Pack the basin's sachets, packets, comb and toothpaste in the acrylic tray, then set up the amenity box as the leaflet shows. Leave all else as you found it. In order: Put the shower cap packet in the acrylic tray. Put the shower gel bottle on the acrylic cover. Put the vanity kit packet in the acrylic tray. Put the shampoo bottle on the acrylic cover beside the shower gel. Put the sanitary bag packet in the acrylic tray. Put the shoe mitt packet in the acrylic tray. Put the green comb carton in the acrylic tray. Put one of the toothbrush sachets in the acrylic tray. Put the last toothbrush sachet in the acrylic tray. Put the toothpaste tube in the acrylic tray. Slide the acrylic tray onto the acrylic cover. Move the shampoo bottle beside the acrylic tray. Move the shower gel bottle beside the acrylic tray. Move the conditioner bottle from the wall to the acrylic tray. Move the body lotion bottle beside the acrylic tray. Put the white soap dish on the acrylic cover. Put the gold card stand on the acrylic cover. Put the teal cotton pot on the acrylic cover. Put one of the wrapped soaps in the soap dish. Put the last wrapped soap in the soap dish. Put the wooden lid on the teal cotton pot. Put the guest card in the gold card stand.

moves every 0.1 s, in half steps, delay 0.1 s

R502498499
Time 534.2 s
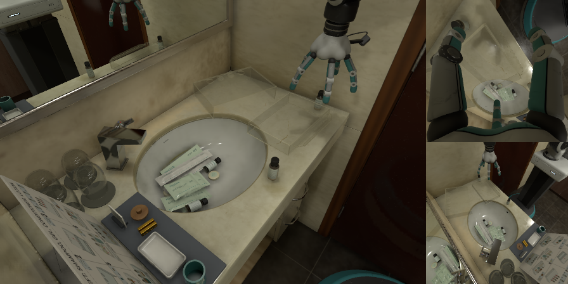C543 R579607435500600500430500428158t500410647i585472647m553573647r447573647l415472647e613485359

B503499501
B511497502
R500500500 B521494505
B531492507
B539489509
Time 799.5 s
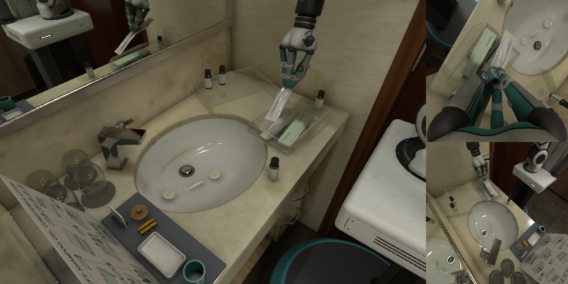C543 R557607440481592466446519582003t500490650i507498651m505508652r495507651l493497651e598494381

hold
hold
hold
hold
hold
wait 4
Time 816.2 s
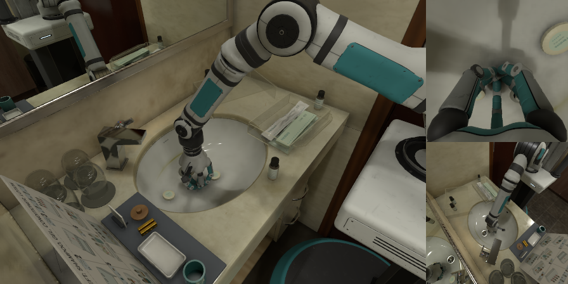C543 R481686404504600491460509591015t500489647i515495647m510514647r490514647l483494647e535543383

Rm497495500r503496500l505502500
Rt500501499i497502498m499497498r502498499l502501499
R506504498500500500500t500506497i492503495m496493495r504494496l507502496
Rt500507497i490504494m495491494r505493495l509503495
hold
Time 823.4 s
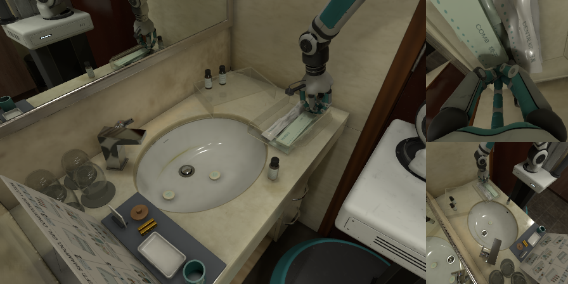C543 R587641449523597498554489584006t500493646i511494647m509511647r496510645l488495646e594500391

hold
hold
hold
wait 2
R501496498497500505500t500503498i492505495m494493495r500495498l506503496
R499496498496500507500t500495500i500502498m499499497r496501500l499501498
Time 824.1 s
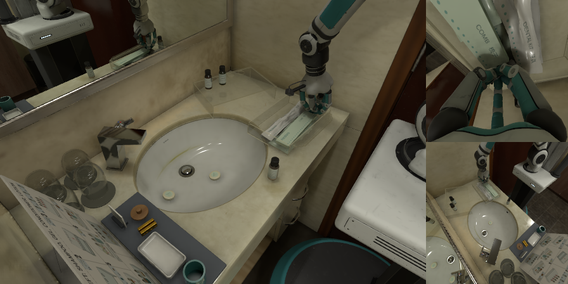C543 R587641448522597497554490584005t500493646i511494647m509512647r496510645l488495646e594500391

R502494499494500508500t500483502i511499499m505508499r490510501l489498500
R501496498492500507500t500480501i516497500m508512500r488513502l486496501
R499496498492500509500t500483501r490512502l487496501
R499496498492500509500t500491500
R501496498492500507500t500491501r496506501
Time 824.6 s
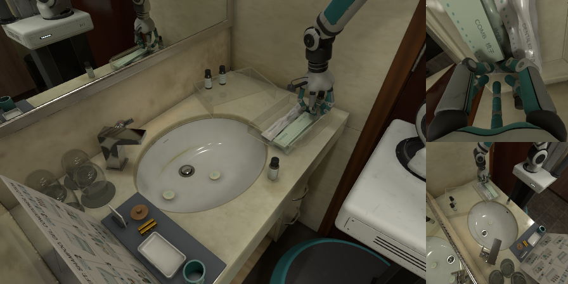C543 R587640448516598492554498584031t500478645i525492647m515520646r486519645l475492646e596500392

R501498496493500506500t500490503m502504501r497506502l497499501
R501496496495500506500t500489503r497506502l497499501
R501494496t500488504m502504501r497507503
R501490498m502504500
R499484498t500487504m502504500r497509502l500501500
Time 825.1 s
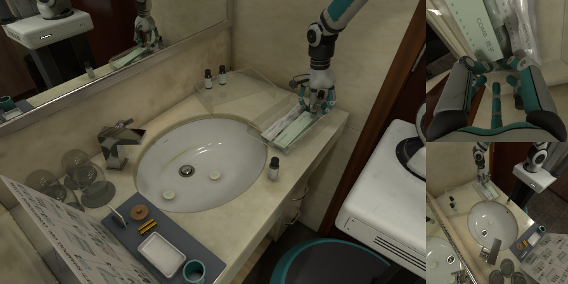C543 R587639448512599488554504584039t500473645i527491647m517523647r484521646l471491647e597500392

R499468496r497508502l501500500
R496456493t500491503m500501501
R496450493t500496502m499499501r501498500l501500500
R496456495t500504500m499498500r502496499
R499474496t500508498
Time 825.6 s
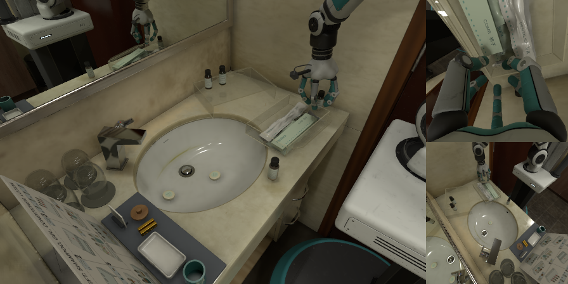C543 R586630447512599488554504584051t500463649i527491647m518525647r482527648l472491647e599496386

Rt500507498
hold
hold
hold
R502498499
